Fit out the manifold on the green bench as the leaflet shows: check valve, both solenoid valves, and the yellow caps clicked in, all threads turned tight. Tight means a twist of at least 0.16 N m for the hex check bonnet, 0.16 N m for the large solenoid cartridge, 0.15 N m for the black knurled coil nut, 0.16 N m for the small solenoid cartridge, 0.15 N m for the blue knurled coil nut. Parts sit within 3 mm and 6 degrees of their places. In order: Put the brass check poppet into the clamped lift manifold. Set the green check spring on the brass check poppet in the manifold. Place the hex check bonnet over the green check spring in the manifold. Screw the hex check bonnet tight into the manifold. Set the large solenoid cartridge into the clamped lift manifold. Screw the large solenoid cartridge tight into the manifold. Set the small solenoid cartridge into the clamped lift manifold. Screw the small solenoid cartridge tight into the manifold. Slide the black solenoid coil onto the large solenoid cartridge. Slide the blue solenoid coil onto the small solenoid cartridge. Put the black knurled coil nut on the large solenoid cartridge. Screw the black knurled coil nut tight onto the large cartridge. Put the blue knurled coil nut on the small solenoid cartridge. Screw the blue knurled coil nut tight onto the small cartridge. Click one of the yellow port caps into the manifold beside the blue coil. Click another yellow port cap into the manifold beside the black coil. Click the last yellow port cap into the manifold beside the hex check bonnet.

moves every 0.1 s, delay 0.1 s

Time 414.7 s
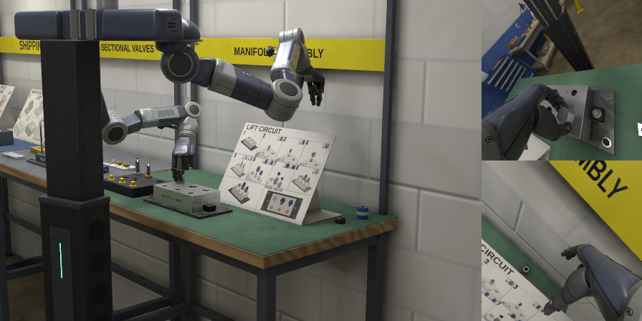C511 R554562804500600500561500579096t515488623i524605624m506606625r490540566l479539560e528551716 L447627823500600500513500599027t515476624i524434626m506433625r490457556l478459552e390583810

L498500499500473500500t501504500i500496500m500497500
L499500499500462500500t501505500i500493500m500494500r500500501l500500501
L499500499500456499500t501505500i500493500m500494500r500501502
L499499499500454499500t500502500r500503504l501502505
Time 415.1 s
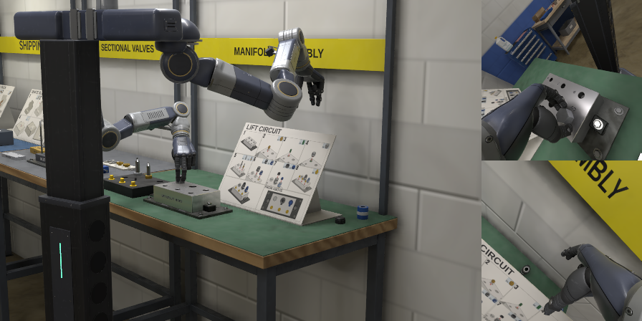C511 R553562804500600500561500579096t515488623i524605624m506606625r490540566l479539560e528551717 L447627823500600500468500595037t516481624i524429626m506428625r490457557l478459552e384588805

L499499499500453500500t499500500r500501503l501501504
L499499499500453500500r500503504l500501502
L499500500500454500500m501500500r500502503l500500502
L499500500500454500500r500502503
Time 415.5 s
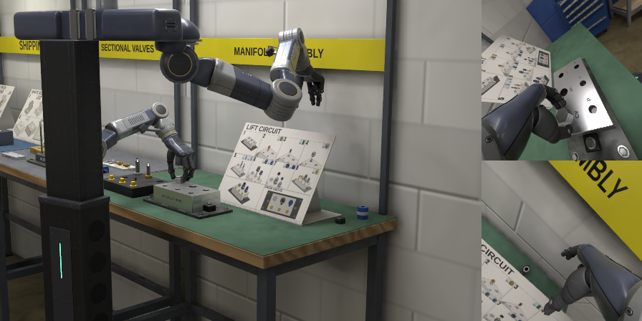C511 R553562804500600500562500579096t515488623i524605624m506606625r490540566l479539560e528551717 L447627822500600500414501551041t515482624i524425626m506425625r490460562l478460556e376597789

L499499499500455500500t500494500i500506500m500505500r500499504l501501504
L500499499500461500500m500505500
L500499499500470500500i500506500m500505500
L499500499500484500500t500495500i500505500m500505500
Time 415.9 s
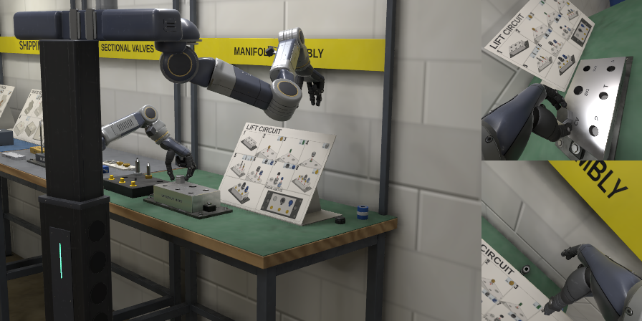C511 R553562804500600500561500579096t515488623i524605624m506606625r490540566l479539560e528551717 L447627822500600499400500491032t515477624i524430626m506430625r490460566l479461560e370600773

L499500500t500499500i500502500m500501500
Lt500496499i500504499m500502499r500500499l500500499
Lt501490497i499506498m500504498r500500497l500500497
Lt501486496i499508497m500506497l501500497
